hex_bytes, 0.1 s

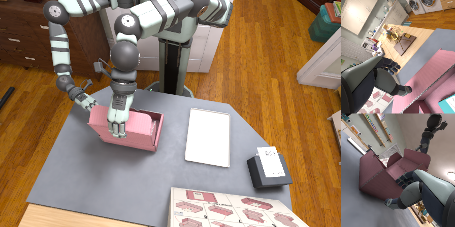R -262 706 364, 53 72 -45, 56 -69 -46, 50, tips 13 8 104, 17 71 105, 3 70 105, -11 71 102. L -124 501 231, 0 100 -2, 19 2 98, 54, tips 12 -6 104, 18 -72 105, 3 -73 105, -11 -73 102. Base. Camera 765, 4 88 47, 100 -5 0

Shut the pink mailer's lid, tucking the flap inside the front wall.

8008008008008008009158008008008008008008008008008008008007F887084D7A08008004C0800800800800800800800800800800800800800800800
